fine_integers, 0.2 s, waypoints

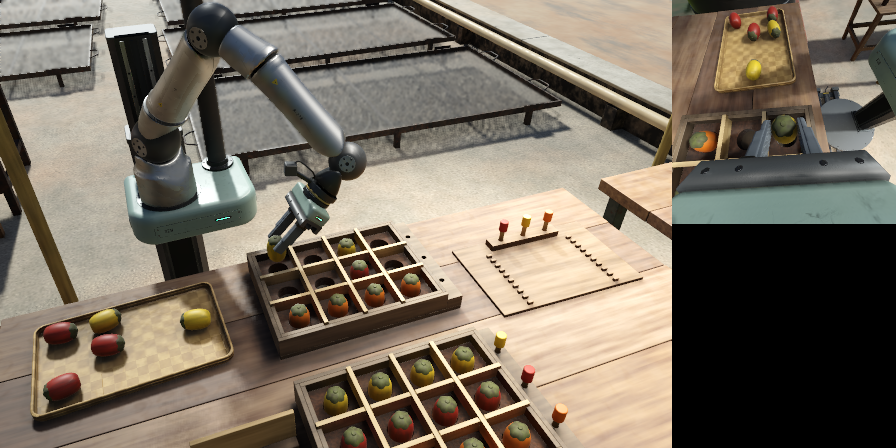R 434 185 110, -1 -70 -71, -100 2 0, 36. Base. Camera 1307 -20 802, -75 29 -59, 37 93 -1
43438,18468,10956,17425,-17798,7169,3619,0,0,0

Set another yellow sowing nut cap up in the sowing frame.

43402,18375,8555,17429,-17779,7166,3025,3,5,0
